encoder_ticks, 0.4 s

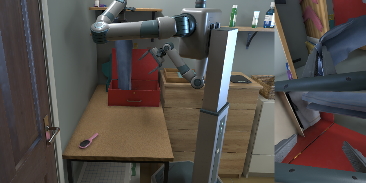R joints -2 -6 -23 141 -17 -93 -83, 508 -101 1082, 74 6 -67, 67 6 74, 128. L joints 80 42 -55 121 75 -60 -68, 629 39 1435, 49 -73 -48, -27 40 -88, 12. Torso joints 928. Base. Camera -532 1492 1548, 54 -77 -34, -81 -58 2
2025,1984,1790,3648,1851,988,1099,128,2953,2528,1420,3420,2906,1362,1278,12,928,0,0,2048

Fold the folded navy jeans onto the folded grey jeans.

2025,1984,1790,3648,1851,988,1100,128,2916,2522,1399,3423,2862,1383,1277,3,928,0,0,2048
